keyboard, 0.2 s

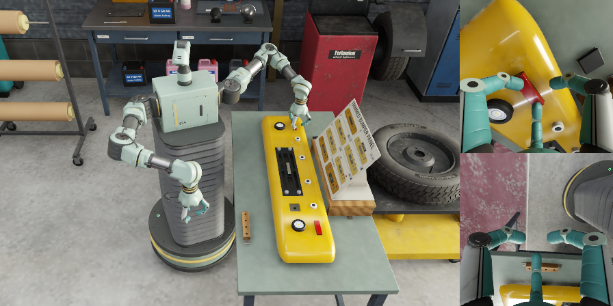R -132 1254 1078, 0 100 0, 41 0 91, 38, tips 0 -27 133, 23 14 133, -23 14 132. L 390 1311 1776, 0 100 0, 100 0 2, 45, tips 0 31 133, 27 -14 129, -27 -14 129. Base. Camera 1382, 1 65 76, 100 -2 0

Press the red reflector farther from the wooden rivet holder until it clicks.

R> a1 L> a1 z2 index 1 -1 1 middle -1 0 1
